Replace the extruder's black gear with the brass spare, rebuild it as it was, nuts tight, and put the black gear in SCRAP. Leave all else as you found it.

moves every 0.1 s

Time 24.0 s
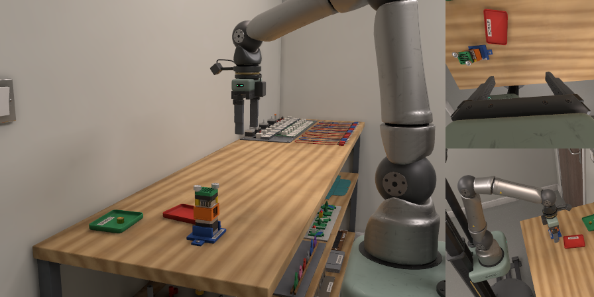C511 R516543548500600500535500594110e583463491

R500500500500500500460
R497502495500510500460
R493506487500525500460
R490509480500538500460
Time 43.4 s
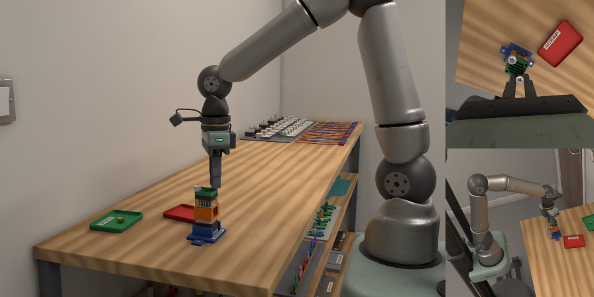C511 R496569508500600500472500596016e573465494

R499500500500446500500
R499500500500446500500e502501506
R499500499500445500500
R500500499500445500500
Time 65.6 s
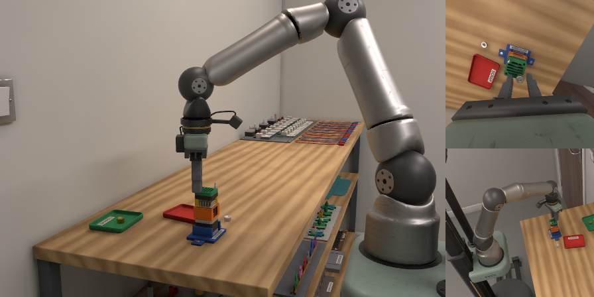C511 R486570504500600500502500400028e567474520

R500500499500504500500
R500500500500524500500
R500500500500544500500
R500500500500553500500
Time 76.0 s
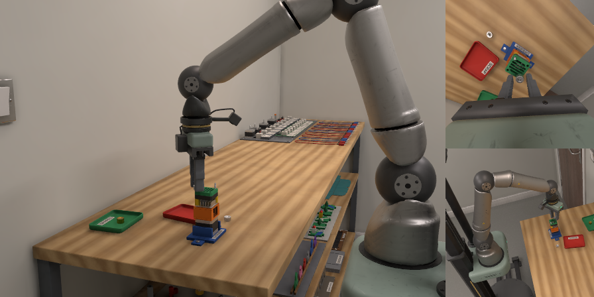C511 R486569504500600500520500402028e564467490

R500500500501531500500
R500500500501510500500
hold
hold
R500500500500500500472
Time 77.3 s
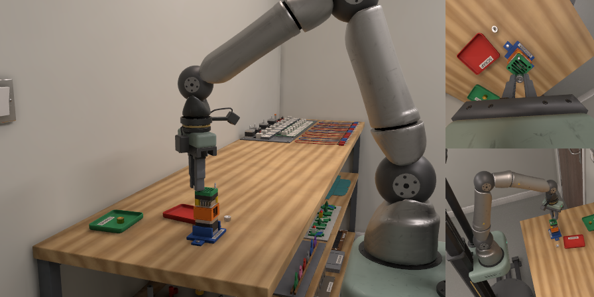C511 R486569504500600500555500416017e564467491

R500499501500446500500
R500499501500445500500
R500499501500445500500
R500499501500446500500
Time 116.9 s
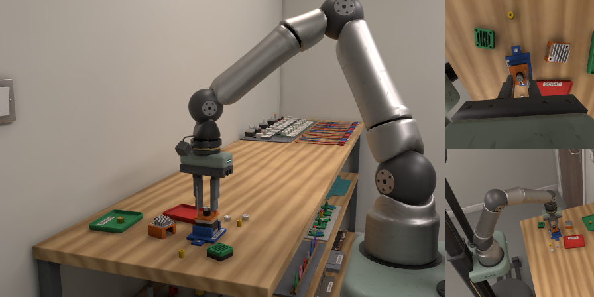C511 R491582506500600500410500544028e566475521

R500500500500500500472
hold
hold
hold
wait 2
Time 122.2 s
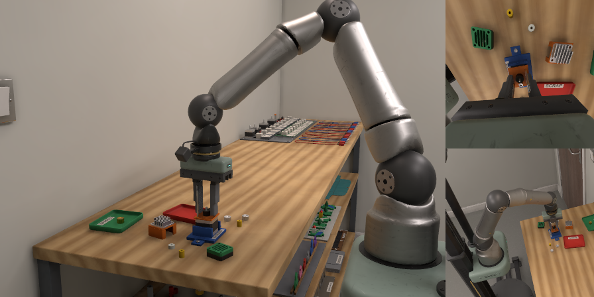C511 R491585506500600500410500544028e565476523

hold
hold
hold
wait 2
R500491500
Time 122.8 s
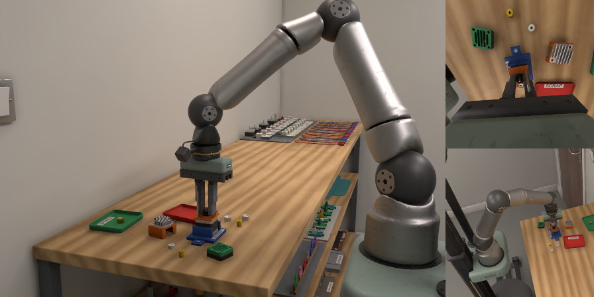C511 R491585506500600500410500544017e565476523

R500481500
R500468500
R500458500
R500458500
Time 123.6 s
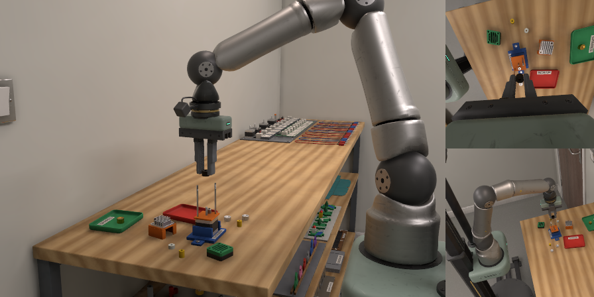C511 R490562508500600500410500544017e574470515

R489522527
R487528533e484519531
R486531535
R486534536
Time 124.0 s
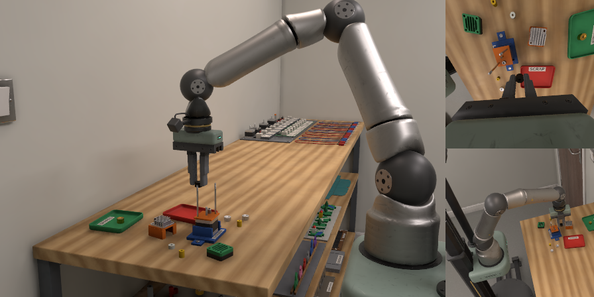C511 R485573522501600500410501544017e567478528

R486534535
R488532532
R490529527
R493521518
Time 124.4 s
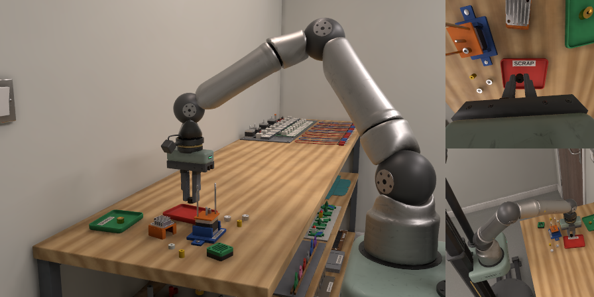C511 R480588536501600500410501544017e560488538

R496513510
R499506504
hold
hold
hold
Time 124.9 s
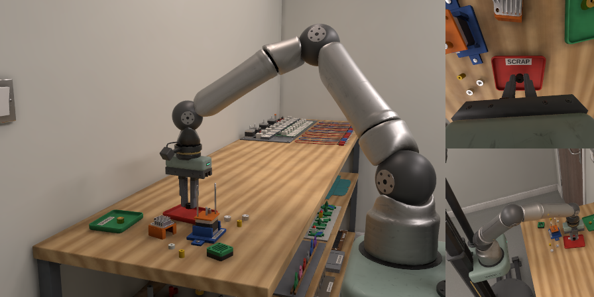C511 R478591538500600500410500544017e558490539

hold
R500503500
R500506500
R500508500
R500509499
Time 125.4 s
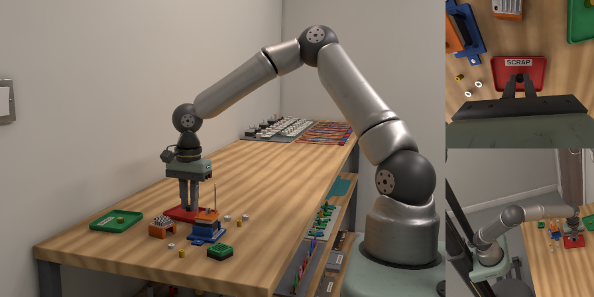C511 R478594539500600500410500544017e557491540

R500508499
R500506500
hold
hold
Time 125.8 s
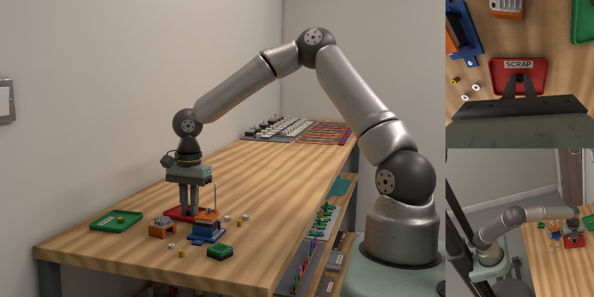C511 R478596538500600500410500544017e556492541

hold
R500500500500500500511
hold
hold
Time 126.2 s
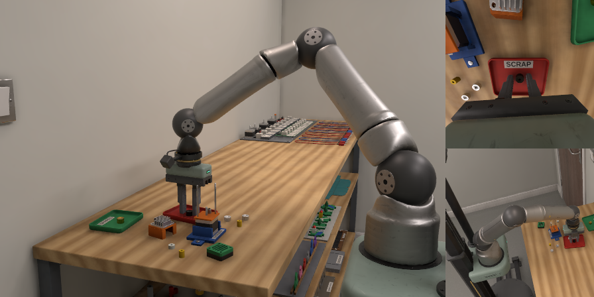C511 R478596538500600500410500544028e556492541

hold
R499495500
R498486500
R491480497500498500500e501498498
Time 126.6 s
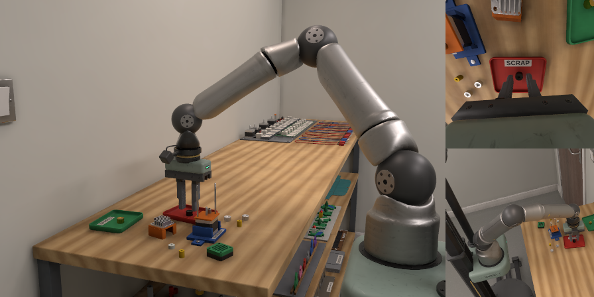C511 R478592538500600500410500543028e557491540

R479480492500496500500e491504499
R466485488500496500500
R456491485500495500500
R451497484500494500500
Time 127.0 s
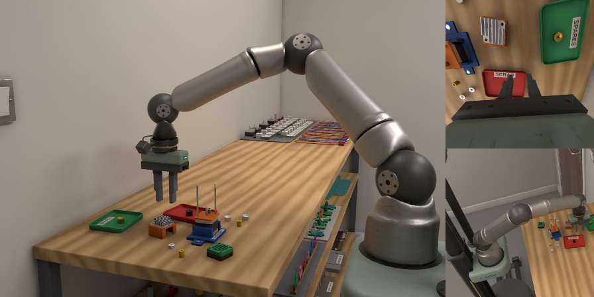C511 R461586533500600500407500537028e548495538

R450502484500495500500
R452505484500495501500
R455507485500495501500
R465507488500496500500
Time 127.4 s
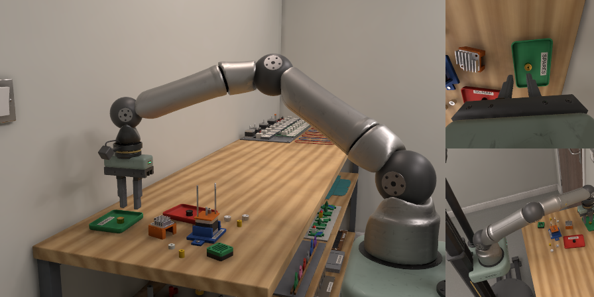C511 R441589526500600500404501529028e530507533

R478507493501497500500
R489505497
R496502499500500501500
hold
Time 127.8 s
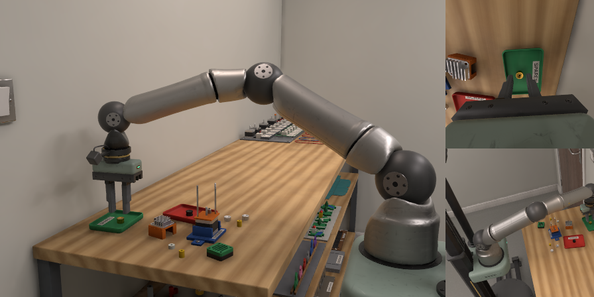C511 R437590524500600500404500528028e525512530

hold
hold
R501508501
R501515502
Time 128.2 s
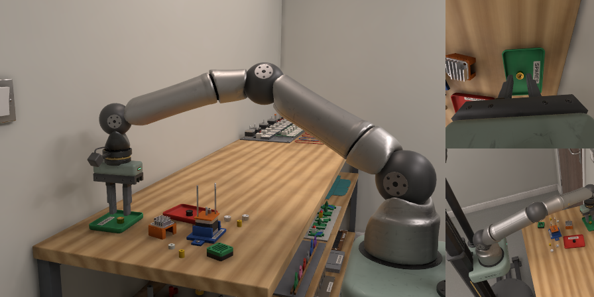C511 R437593525500600500404500528028e525513531

R500514502
R500509500
hold
R500501500
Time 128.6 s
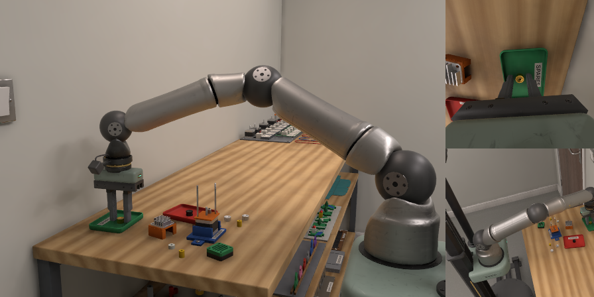C511 R437596525500600500404500528028e524514531

R500500500500500500472
hold
hold
hold
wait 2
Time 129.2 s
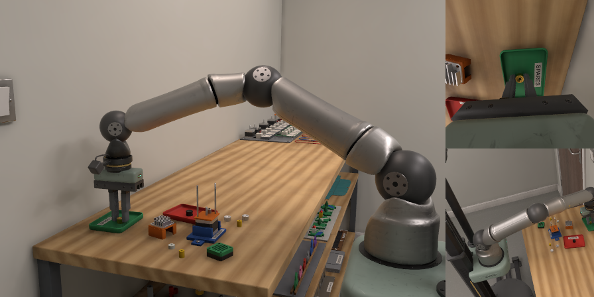C511 R437596525500600500404500528017e524514531

R501491500e503498502
R503480499
R513472496500501500500
R523469491500503500500
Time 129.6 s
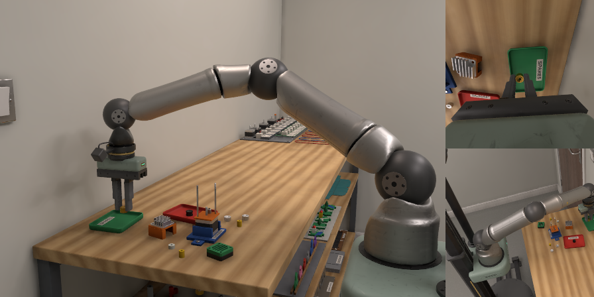C511 R441587523500600500404500529017e527510532

R533469489500504500500
R538471487500504499500
R541473486500504499500e536465498
R542474485499504500500e538467496
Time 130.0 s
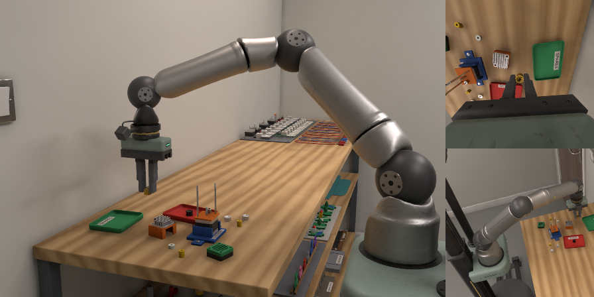C511 R458574518499600501406499535017e542493531

R543476485499503500500
R544477484500503499500
R544478485500504499500
R544479485499504499500
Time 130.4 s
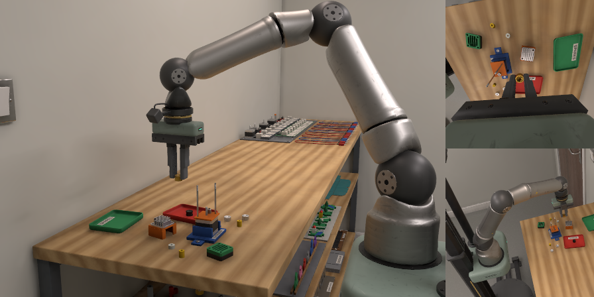C511 R477564511499600501408499540017e560479524

R541482485499503499500
R536486487500503500500e534480475
R524495491e522488484
R512506496499501499500e507496494
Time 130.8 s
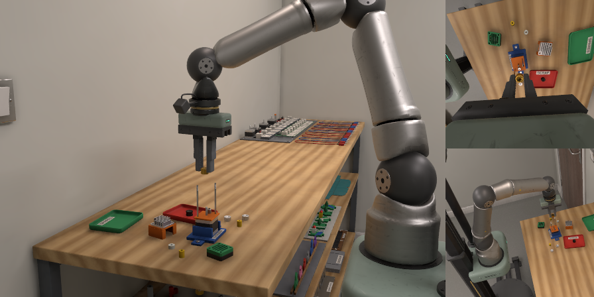C511 R491560506499600501410499543017e575470514

R503521499e495503505
R501533500e489508513
R499536500e486509514
R500532499e487508512
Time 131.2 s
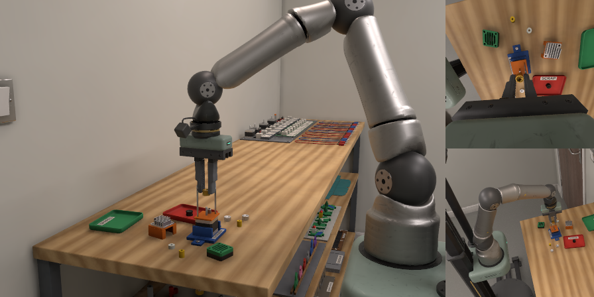C511 R491574506500600500410501544017e570472518

R500521499e492505508
R500510500e496503504
R500503501
hold
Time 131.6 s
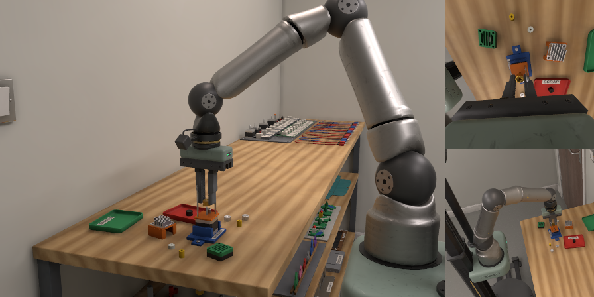C511 R491578506500600500410500544017e568474520

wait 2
R500501500
R500503500
R500505500
R500507500
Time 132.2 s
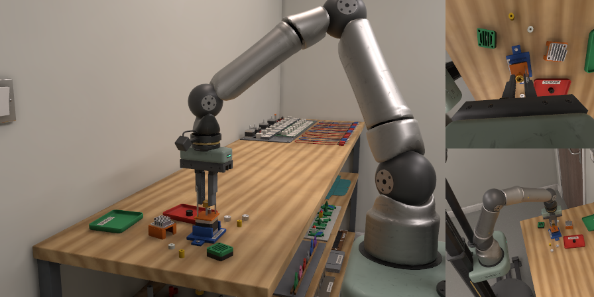C511 R491580506500600500410500544017e567474521

R500508500
R500507500
R500506500
R500506500
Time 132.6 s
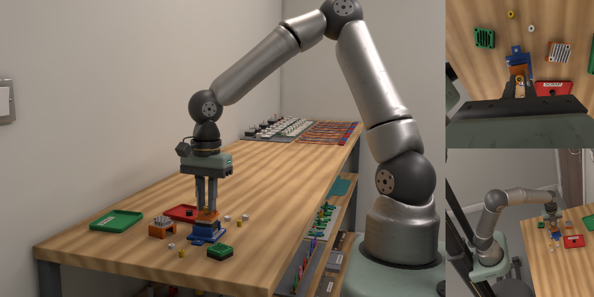C511 R491583506500600500410500544017e566475522

R500506500
R500505500
hold
hold
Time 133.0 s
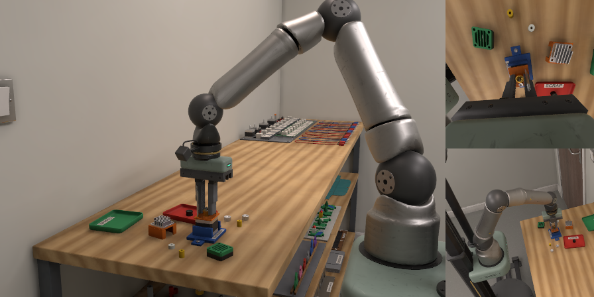C511 R491585506500600500410500544017e565476522

R500501500500500500511
hold
hold
hold
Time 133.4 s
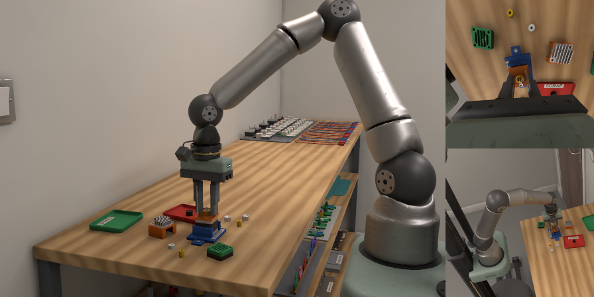C511 R491585506500600500410500544028e565476522

R500495500
R500486500
R500473499
R500459500
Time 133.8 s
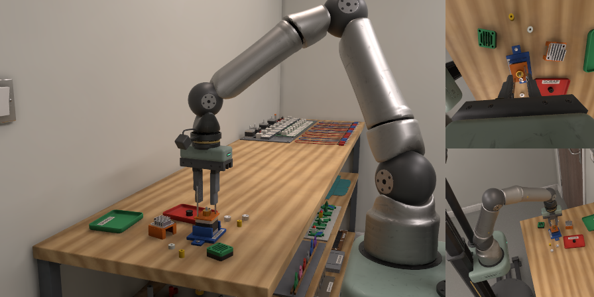C511 R491576506500600500410500544028e568474520

R500457499
R498465499e513492489
R492477493500500500500e501498496
R483489483e486504502
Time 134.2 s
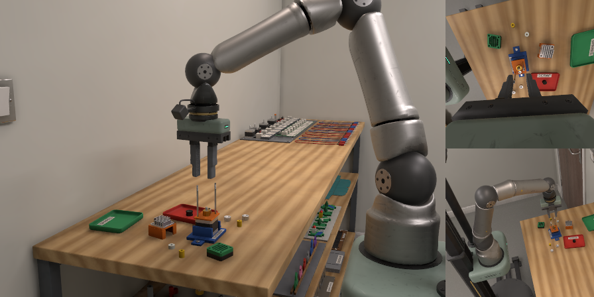C511 R489562504500600500410500544028e573470515

R474504475e472511507
R469518471e461516509
R471530472e458519508
R476540477e460521507
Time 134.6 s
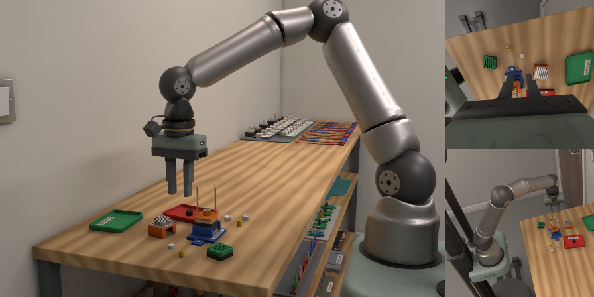C511 R476572492500600500410500544028e557477518

R484545484e466521506
R491546491
R497539497
R499525499
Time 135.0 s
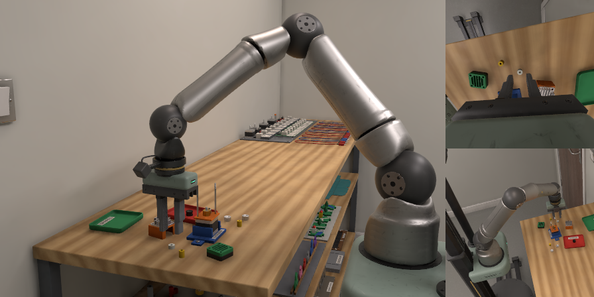C511 R473590488500600500410500544028e544485520

R500512500
R500505500
hold
hold
hold
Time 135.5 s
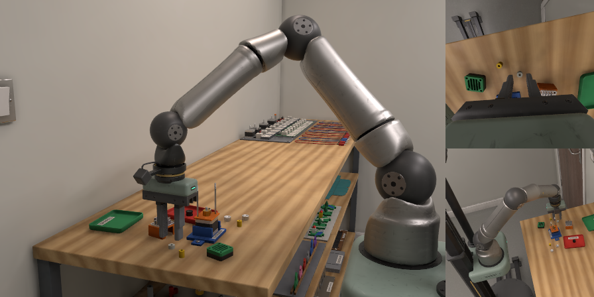C511 R473592488500600500410500544028e543486520

R501506500
R501513501
R500513501
R499509500
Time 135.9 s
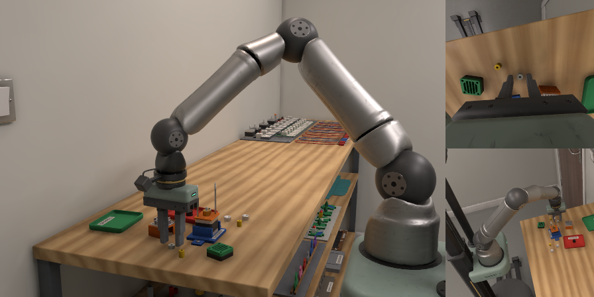C511 R473596488500600500410500544028e541488521

R500504499
R500501500
hold
R500500500500500500472
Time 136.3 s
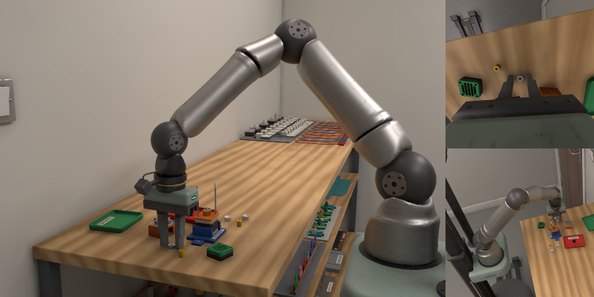C511 R473597488500600500410500544028e541488521

R500500500
hold
hold
hold
hold
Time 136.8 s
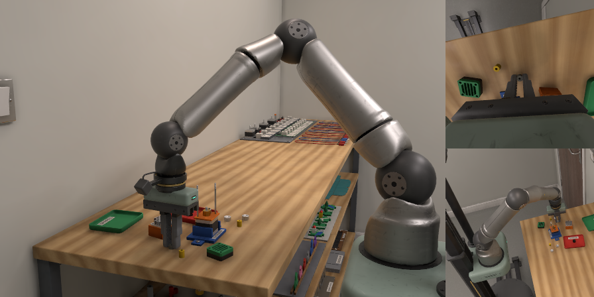C511 R473597488500600500410500544012e541488521

R500490500
R501478501
R504466504
R508459508e526483499
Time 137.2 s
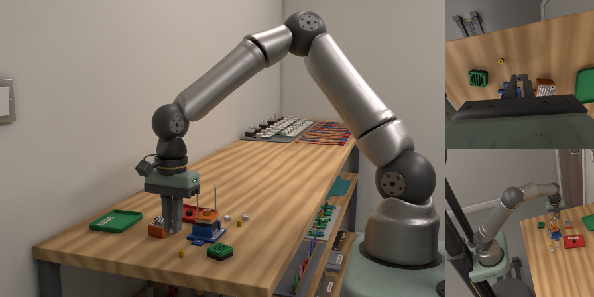C511 R474586490500600500410500544012e546484520

R513456512e532481499
R517457516e535480496
R520458519
R521461520
